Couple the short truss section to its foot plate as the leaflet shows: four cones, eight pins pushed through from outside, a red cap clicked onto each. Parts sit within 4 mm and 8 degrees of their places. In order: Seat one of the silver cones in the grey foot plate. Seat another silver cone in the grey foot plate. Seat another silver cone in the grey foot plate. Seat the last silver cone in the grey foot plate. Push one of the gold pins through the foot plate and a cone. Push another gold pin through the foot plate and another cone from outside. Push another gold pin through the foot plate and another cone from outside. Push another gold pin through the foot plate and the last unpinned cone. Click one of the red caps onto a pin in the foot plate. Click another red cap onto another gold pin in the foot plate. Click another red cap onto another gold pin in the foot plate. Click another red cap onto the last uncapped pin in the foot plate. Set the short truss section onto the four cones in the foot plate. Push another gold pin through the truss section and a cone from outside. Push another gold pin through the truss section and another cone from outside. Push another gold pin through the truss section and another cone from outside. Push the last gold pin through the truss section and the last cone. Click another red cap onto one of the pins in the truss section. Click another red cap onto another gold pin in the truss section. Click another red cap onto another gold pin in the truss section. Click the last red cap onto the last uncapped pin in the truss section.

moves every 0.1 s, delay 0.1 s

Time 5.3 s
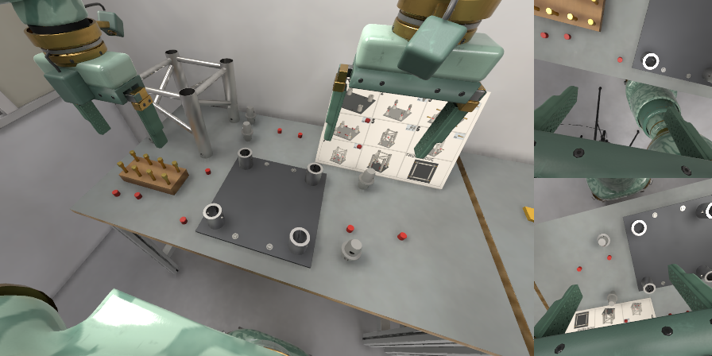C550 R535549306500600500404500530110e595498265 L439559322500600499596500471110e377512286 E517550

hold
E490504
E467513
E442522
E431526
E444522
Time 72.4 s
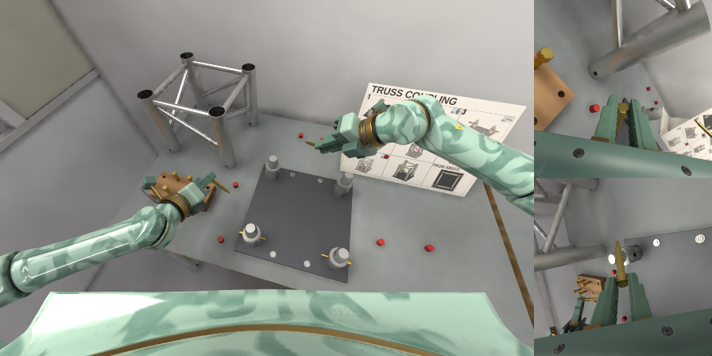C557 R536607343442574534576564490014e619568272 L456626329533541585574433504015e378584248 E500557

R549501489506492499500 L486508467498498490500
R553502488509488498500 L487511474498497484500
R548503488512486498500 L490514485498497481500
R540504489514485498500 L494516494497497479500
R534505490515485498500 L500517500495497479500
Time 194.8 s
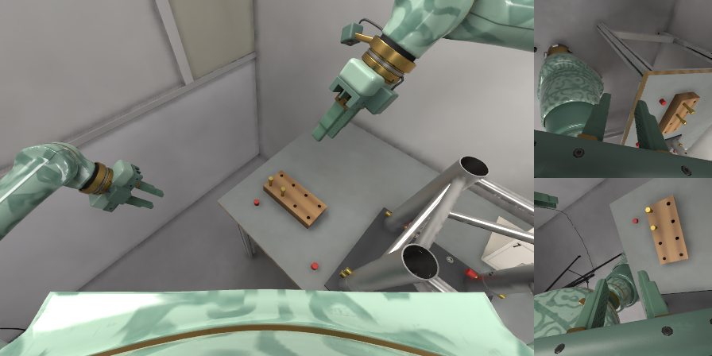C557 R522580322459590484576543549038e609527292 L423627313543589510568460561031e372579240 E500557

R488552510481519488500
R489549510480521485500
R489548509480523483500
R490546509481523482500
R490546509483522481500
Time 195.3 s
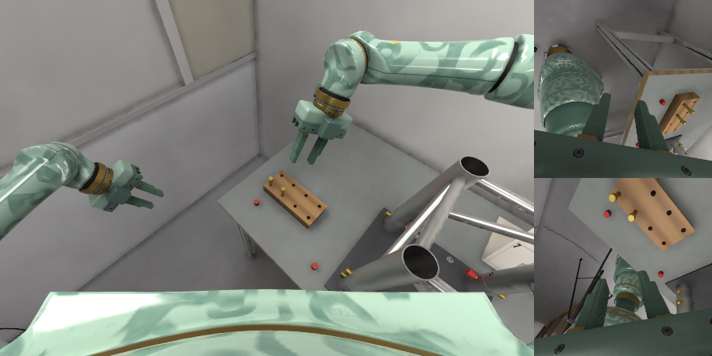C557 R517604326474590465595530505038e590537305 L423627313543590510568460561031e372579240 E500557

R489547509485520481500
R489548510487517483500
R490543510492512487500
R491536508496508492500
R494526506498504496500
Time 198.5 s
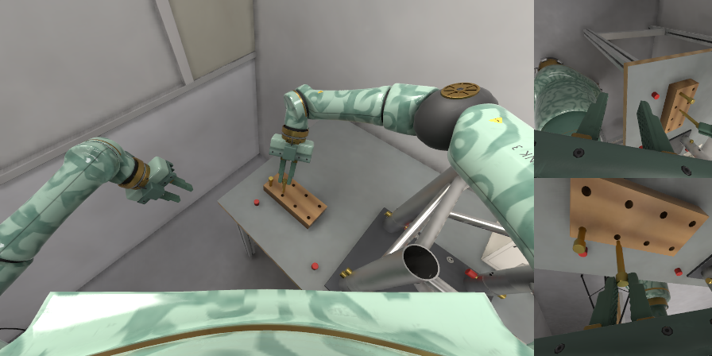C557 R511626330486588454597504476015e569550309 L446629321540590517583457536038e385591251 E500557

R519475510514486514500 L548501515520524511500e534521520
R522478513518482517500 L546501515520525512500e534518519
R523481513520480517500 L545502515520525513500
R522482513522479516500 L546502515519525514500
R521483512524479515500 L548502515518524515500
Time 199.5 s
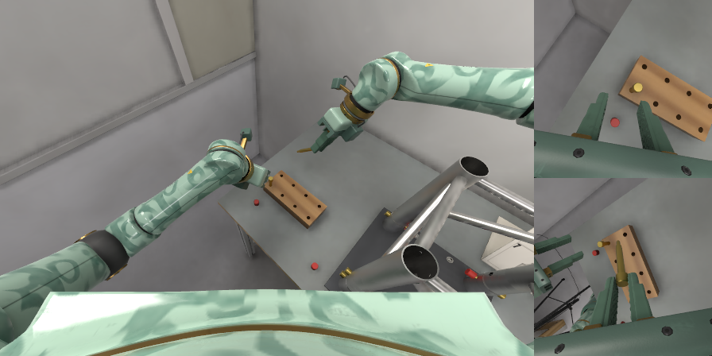C557 R534604344458591503574533559015e608539294 L496632337525587543587500450038e423601274 E500557

R511489505 L515501504501501500500
R505494502501499500500 L507501502
L502501500500501500500
hold
L499500499500500500500
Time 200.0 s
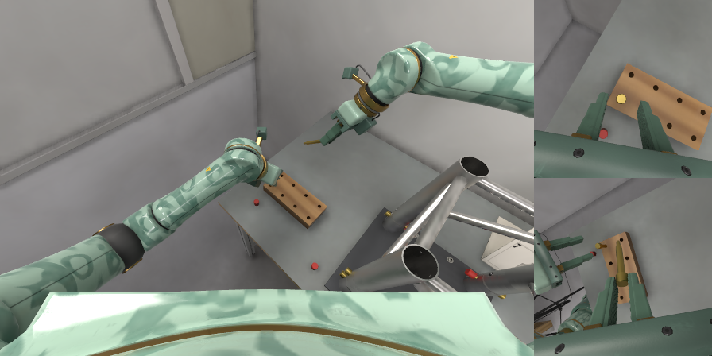C557 R536602344457590504573532561015e610538292 L499632338525587543586500450038e427601276 E500557

L500501500
L501508502
L503515504
L503519504
L503519504
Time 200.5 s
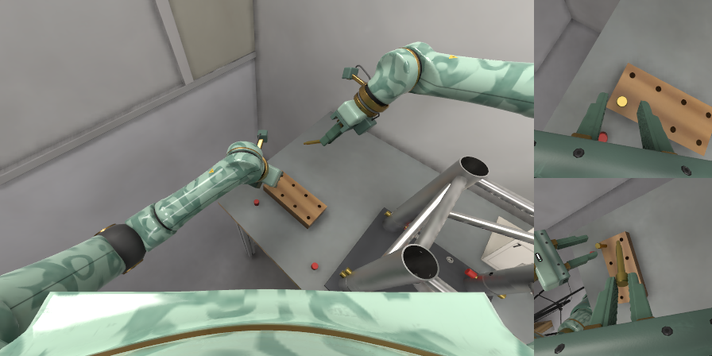C557 R536602344457590504573532561015e610538292 L500638340525587543586500450038e428601275 E500557

L502515503
L501509502
L500504500
hold
hold
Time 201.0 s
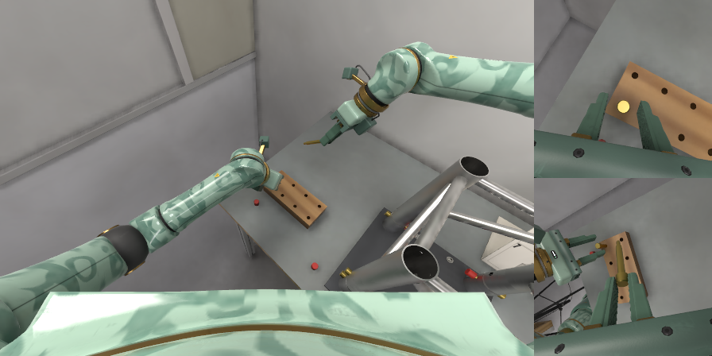C557 R536602344457590504573532561015e610538292 L500643340525587543586500450038e429602275 E500557

L500499500500499500462
hold
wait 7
L499499500
hold
hold
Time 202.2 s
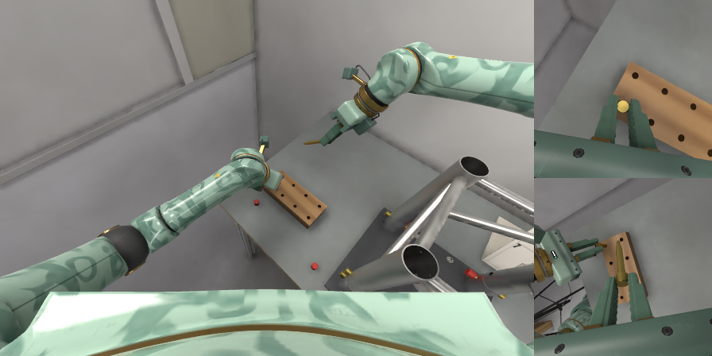C557 R536602344457590504573532561015e610538292 L500642341525587543587500450014e429602275 E500557

hold
R500493502501498501500 L500492499
R501485505503495503500 L500484499
R501477508507489507500 L500477499
R500472509512482512500 L499473499
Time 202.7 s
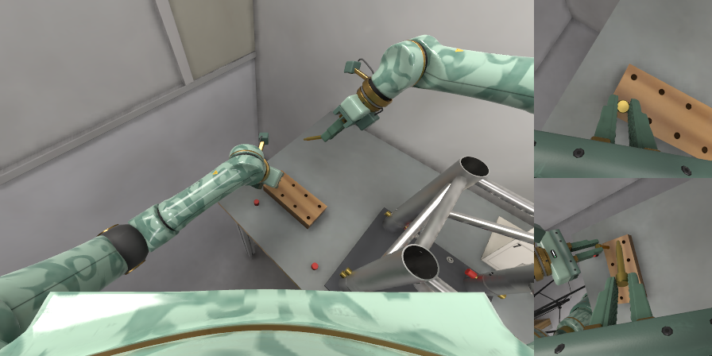C557 R536595347450587505563532571015e611538291 L500635341525587544587500451014e429601276 E500557

R500471509516478515500 L497473498499500499500
R499473509519477515500 L493476497498498498500
R499474509521478515500 L481483493494493494500
R499474508522479516500 L468490488489488490500
R499473508523480516500 L457497483484483487500
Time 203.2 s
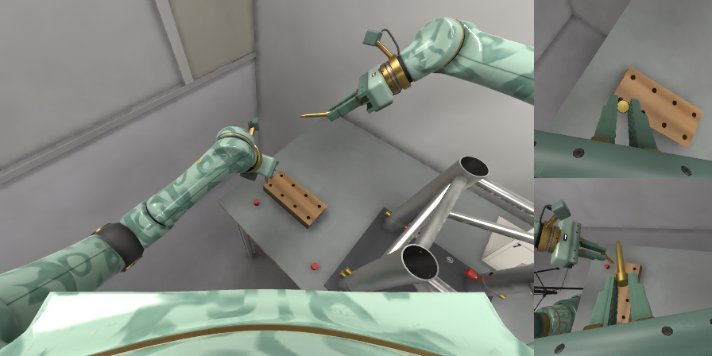C557 R536583351428569508525516595015e616542286 L493626338529588539591488459014e424601274 E500557

R499473508524481515500 L451500481480479485500
R500473508522485512500 L451502482478477485500
R501473508518489510500 L453501484478476486500
R501478507511494506500 L456500486478475487500
R500485504505497503500 L457499486479474487500
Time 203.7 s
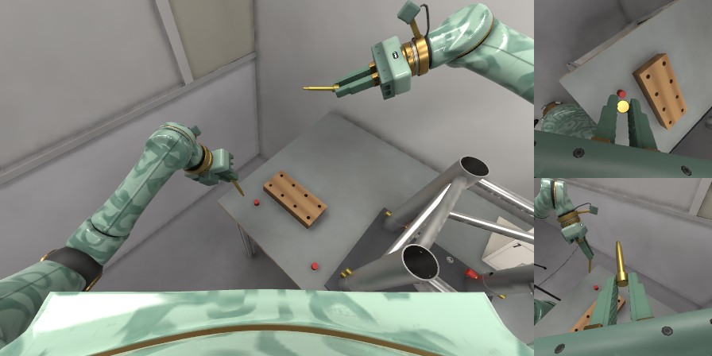C557 R536569356414550509501484599015e616545286 L468626329540590520590458509014e406601264 E500557

R500492502 L456499487479474488500
L455498487480476490500
L458499489484482493500
L464499492488487495500
L473499495493493497500
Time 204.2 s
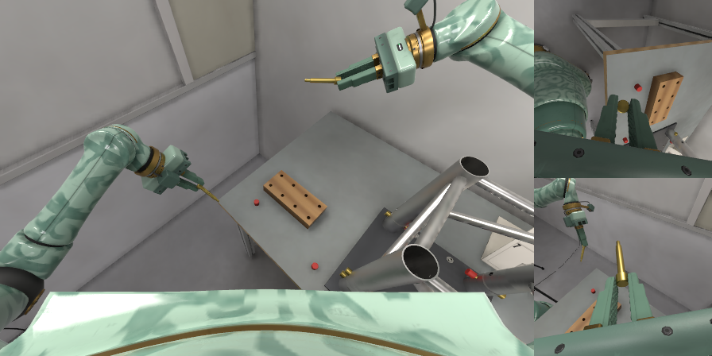C557 R536567356413549509501483599015e616545286 L447625323548587510571455554014e389594255 E500557

L482499496497497499500e492495493
L491500498
hold
hold
hold
B500499498
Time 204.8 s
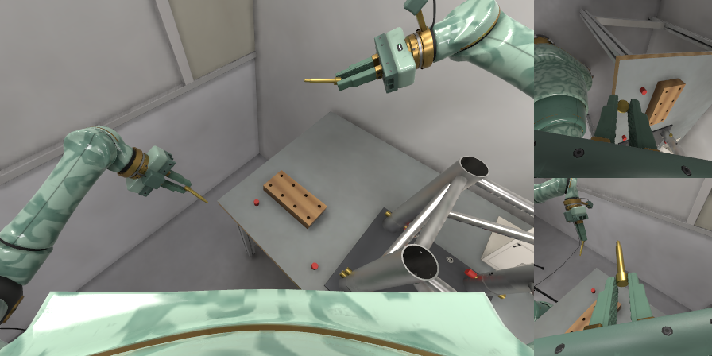C557 R536567356413549509501483599015e616545286 L442625322549587509569456557014e387592253 E500557

B499497490
B497493478
B495489466
R502499499501500501500 B493486455
B492483446
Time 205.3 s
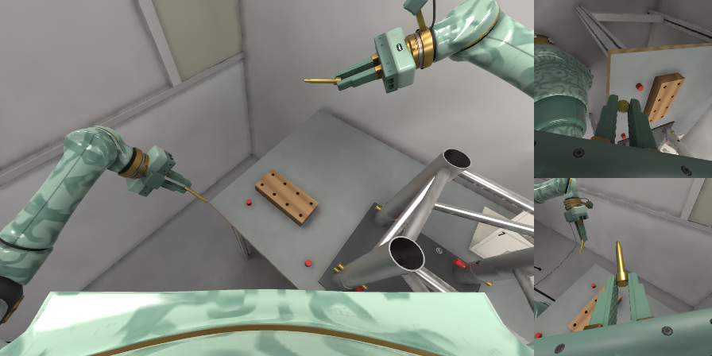C557 R536567357413549509501483598015e616545286 L442625322549587509569456557014e387592253 E500557

B490480437
L501499499 B489478431
B488476425
B488475421
B488475420
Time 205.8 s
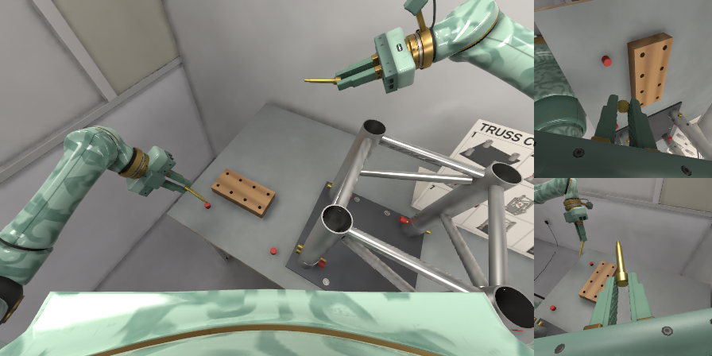C557 R536567357413549509501482598015e619545282 L442625322549587508569456557014e389592255 E500557

R500499499 B488475420
B488476424
B488477427
B489479433
B491481441
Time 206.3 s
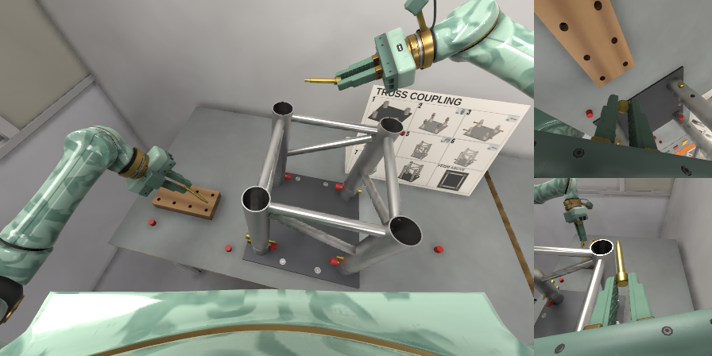C557 R536567357413548509501482598015e618545283 L442625322549587508569456557014e389592255 E500557

B493485451
B495488461
B496491473
B498495485
hold
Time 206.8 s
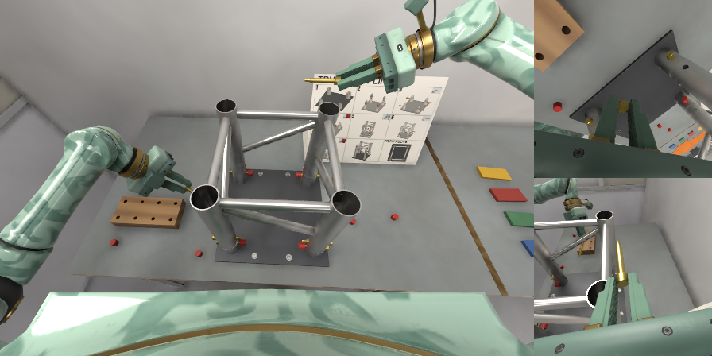C557 R536567357413548509501482598015e615545286 L442625322549587509569456557014e386593253 E500557

hold
hold
hold
hold
R508502501 L499502506499499498500
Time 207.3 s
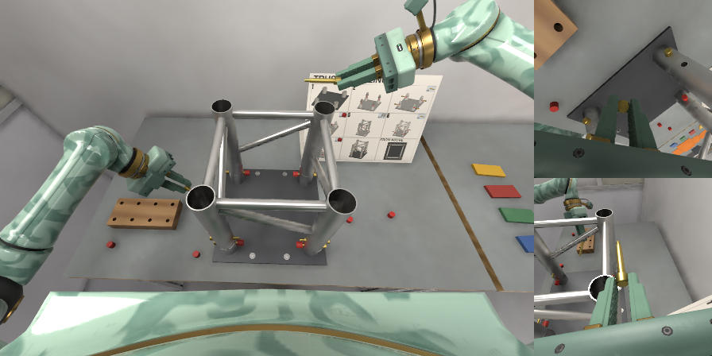C557 R536567357413548509501482598015e616545286 L442625322549587509569456557014e387593253 E500557

R517506503 L497505513498496496500
R530511505 L498509522495492489500
R541516504500501500500 L499512530491488483500
R545520500499503502500 L497514533488486479500
R544525495498505503500 L496514533486484478500e522507521
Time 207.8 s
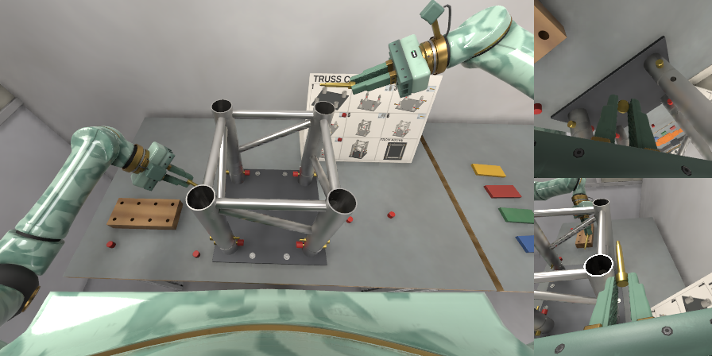C557 R551573358413548510502482598015e619547282 L441630332563577507551451571014e393595259 E500557

R541533489496507505500 L494514531485482478500
R537542483496508505500 L493513529485481479500
R530551480499503501500 L493511526487483483500
R522556479502496496500 L496509522489488487500
R515561483503493494500 L502506515493492491500
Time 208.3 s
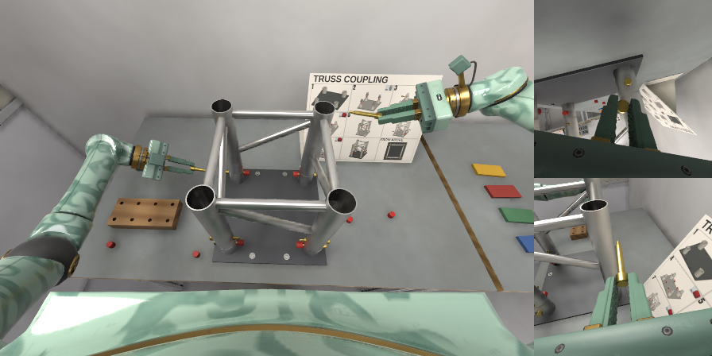C557 R570595351412544516511486598015e624555271 L438637348584552513510461592014e402595272 E500557

R509562488502494495500 L509503508496496495500
R503564493501496497500 L512501502
R498561498e477527516 L511499500
R491552502e475524516 L507500499
R484540505
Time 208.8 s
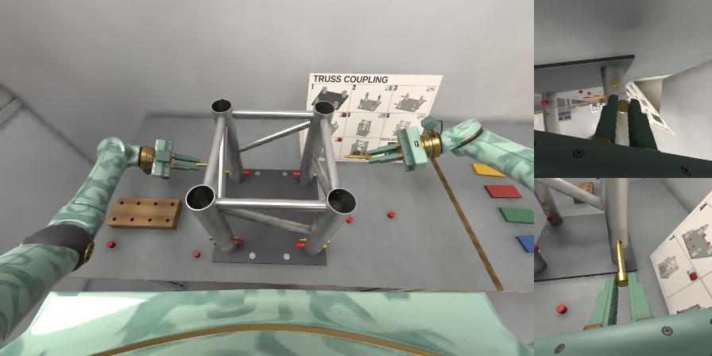C557 R572630347413548510502483599015e614569277 L443638351587547515503466594014e406595273 E500557

R478525505
R474513503 L500499500
R478503501
R484500500
R492499500
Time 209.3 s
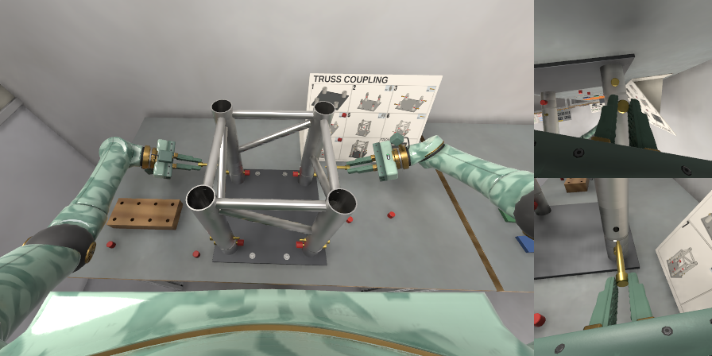C557 R561637348413549511502483599015e609573280 L443638351587547515503466594014e406595273 E500557

R497499500
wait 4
R500499499
hold
hold
hold
R496500500501499500500 L504500500
R493500500 L508499500
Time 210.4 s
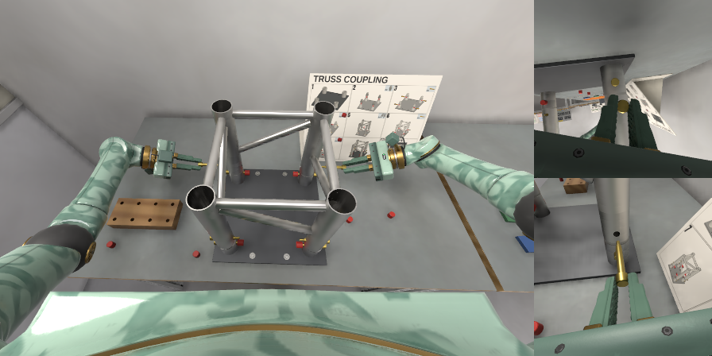C557 R559637348413549510502483598015e609574280 L443638351587547515503466594014e406595273 E500557

R491499500 L510499500
R491499499 L510499499
R491500500 L512499499
R490500500 L513499499
R489499500 L512499499
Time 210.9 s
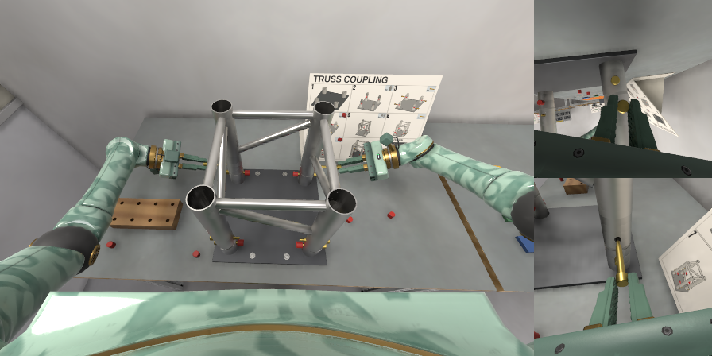C557 R555637349413549510502482598015e608574280 L449638351587547515503466594014e408597272 E500557

R488499500 L511499499
R489499499
R491500500 L502500500
R495499500
hold
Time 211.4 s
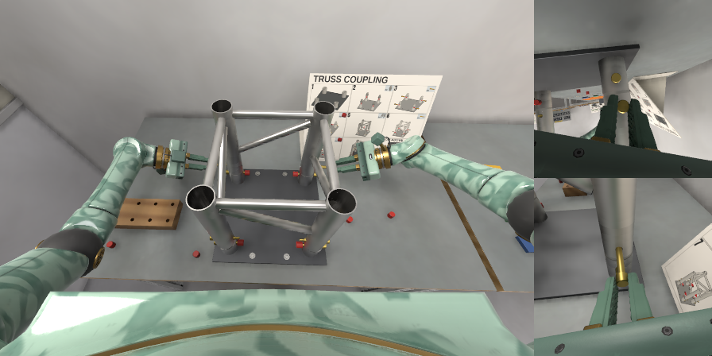C557 R549638349413549510502482598015e607575281 L452638351587547515503466594014e409598272 E500557

R500499499
hold
R499500500 L501499499
R494500500 L506499499
R488499500 L512500499
R484499500 L515500499
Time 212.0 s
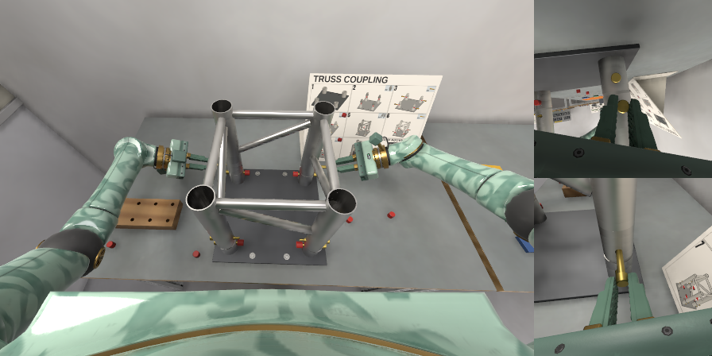C557 R548637349413549510502482598015e607575281 L454638351587547515503466594014e410598272 E500557

R484499500 L516499499
R485500499 L514499499
R488500499 L512499499
R490499500 L510499499
R492499500 L509499499
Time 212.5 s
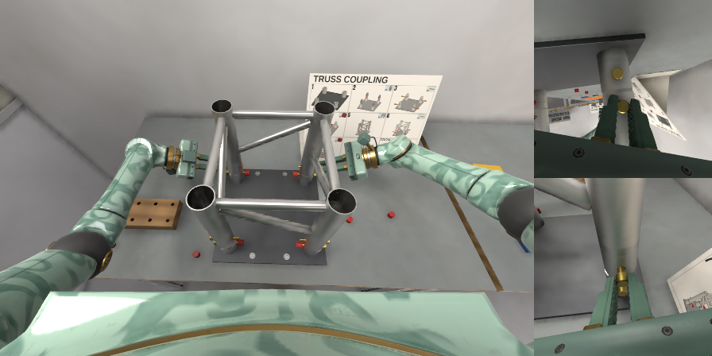C557 R540637349413549510502482598015e605576282 L461638351587547515503466594014e413600271 E500557

R495500500 L505499499500500499500
hold
hold
R499500499500500500516 L500500500500500500517
hold
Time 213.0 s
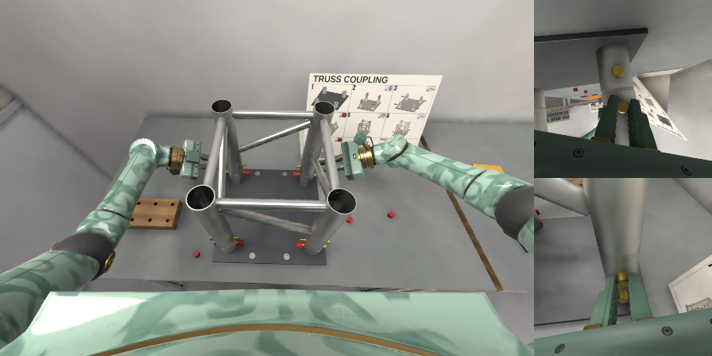C557 R539637349413549510502482598030e605576282 L463638351587547515502466594026e413600271 E500557

L500499499
R500499500 L500499499
R504498500 L495498499
R512496499 L487496499
R522495497497501500511 L479495499499500501500
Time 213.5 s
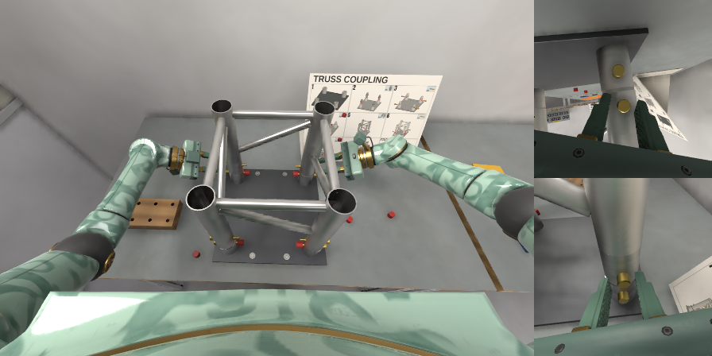C557 R541637349413549510502482598031e606576281 L461638350587547515502466594031e412600271 E500557

R530495493491502499500 L475495499499500503500
R533498489483505496500 L481498500498498508500e490497499
R532501486475509494500 L492503501495496515500
R529502485470512492500 L500506501494495517500
R526503486469513490500e508481504 L502506501496495513500
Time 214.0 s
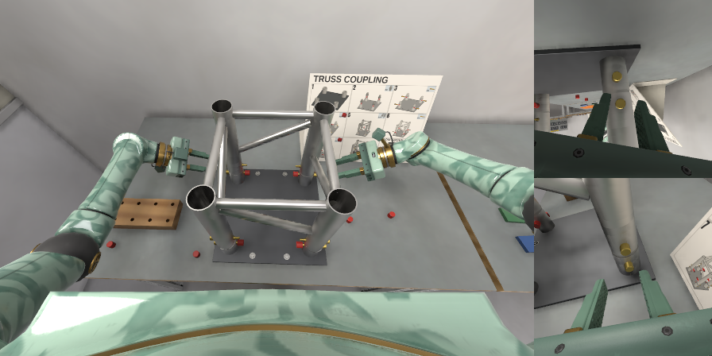C557 R555636344417556504512511599042e613569279 L454638351578561515503471596031e407598270 E500557

R523504487470513489500 L502504500498496507500
R522504487471514488500
R521504487471516487500
R520503487472517486500
R519503487473517486500
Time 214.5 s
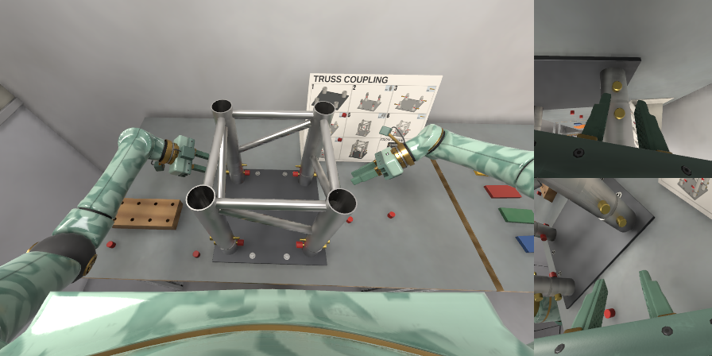C557 R567639337430571489543553573042e615561281 L454639351571568517502474597031e406598270 E500557

R520503488473518486500
R520504488474518485500
R519504487475519484500
R519503487476519484500
R519503487476519484500
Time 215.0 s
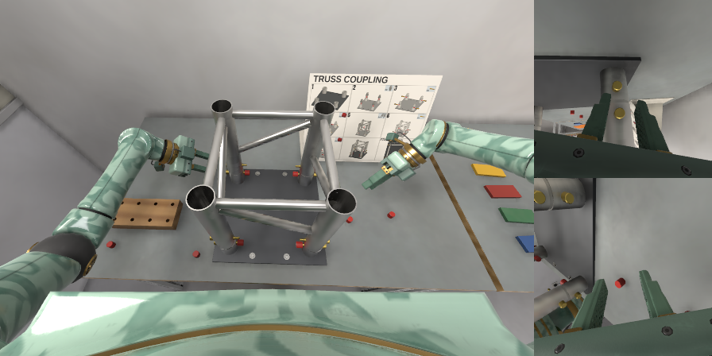C557 R579641330446580473579559518042e614557284 L454639351571568517502474597031e406598270 E500557

R520504487477520483500
R520505487478520481500
R521505487479520481500
R522506486480520480500
R523506486483519480500
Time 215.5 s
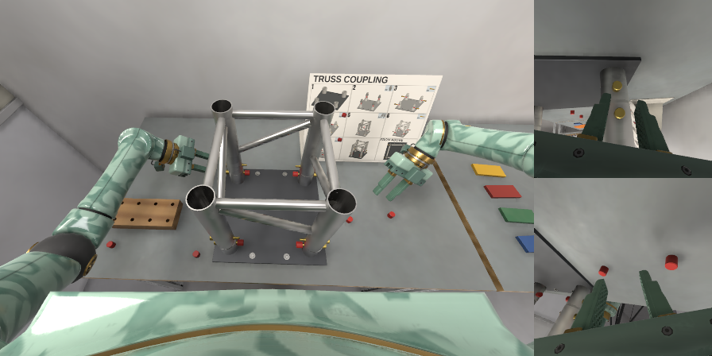C557 R589643324459581459591531471042e612557287 L454639351571568517502474597031e406598270 E500557

R524507486487516481500
R521506489491511486500
R516505492495506492500
R509503495498503497500
R504501498499501499500
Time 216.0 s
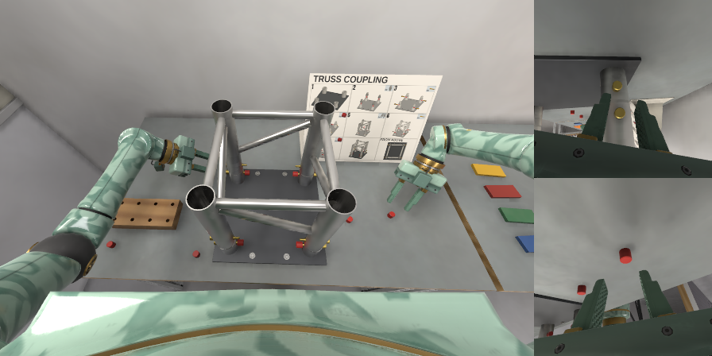C557 R599647318470582452586501448042e611557287 L454639351571568517502474597031e406598270 E500557

R501500499
hold
hold
R499508498
R497517496
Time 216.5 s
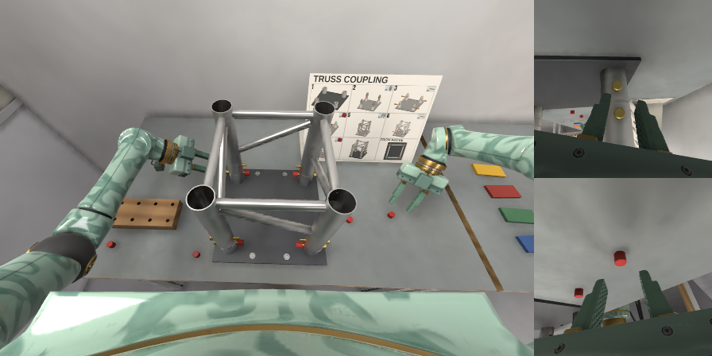C557 R600648318470582451585500448042e611558287 L454639351571568517502474597031e406598270 E500557

R496521494
R497520494
R497516495
R498510497
hold
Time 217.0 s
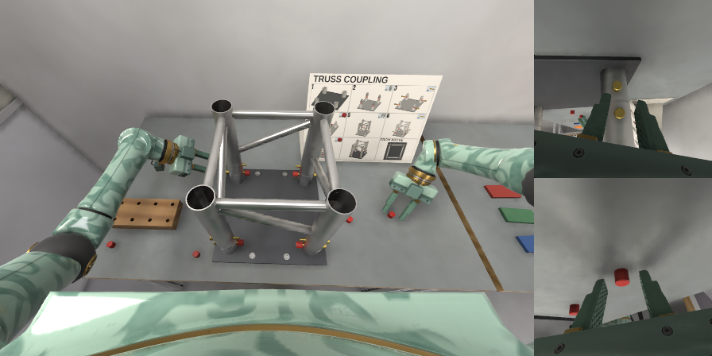C557 R598657315470582451585500448042e607565287 L454639351571568517502474597031e406598270 E500557

R500501499
hold
hold
R500500500500500500460
R500500500500500500460
R500499500500500500460
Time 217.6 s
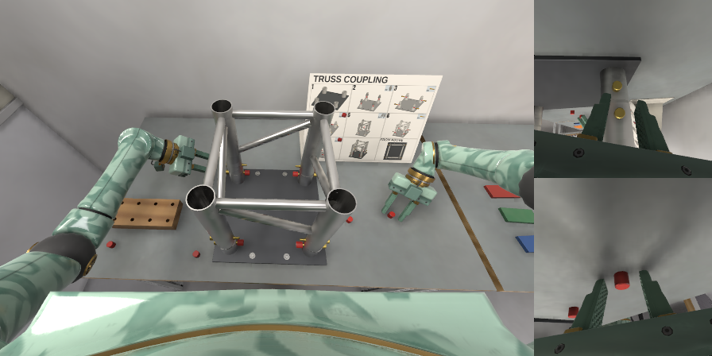C557 R598658315470582451585500448024e607565287 L454639351571568517502474597031e406598270 E500557

R500499500
hold
hold
R500492499 L500500500500500500469
R499484499
